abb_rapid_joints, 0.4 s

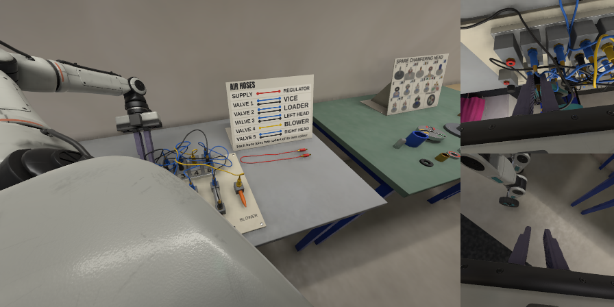R joints 104 107 -86 109 113 -105 99, 270 -462 195, 0 34 -94, 100 0 0, 27. L joints 28 107 -60 85 136 -99 -147, 176 502 115, -35 -62 -70, 87 -49 1, 13. Torso joints 339. Base. Head 45 45. Camera 127 57 511, 50 50 -71, 71 -71 0
T_ROB_R: MoveAbsJ [103.5,106.5,-86.0,109.3,112.6,-105.1,98.6], vmax, fine, tool0;
T_ROB_R: g_MoveTo 26.7;
T_ROB_L: MoveAbsJ [27.6,106.6,-59.7,84.5,136.4,-99.3,-146.9], vmax, fine, tool0;
T_ROB_L: g_MoveTo 12.8;
Set_torso [339.4];
Set_base [0.0,0.0,0.0];
Set_head [45.0,45.1];

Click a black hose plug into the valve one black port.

T_ROB_R: MoveAbsJ [103.5,106.5,-86.0,109.4,112.6,-105.1,98.8], vmax, fine, tool0;
T_ROB_L: MoveAbsJ [27.4,106.1,-60.0,84.2,136.0,-98.8,-146.8], vmax, fine, tool0;
T_ROB_L: g_MoveTo 0.5;
Set_base [0.1,-0.1,0.0];
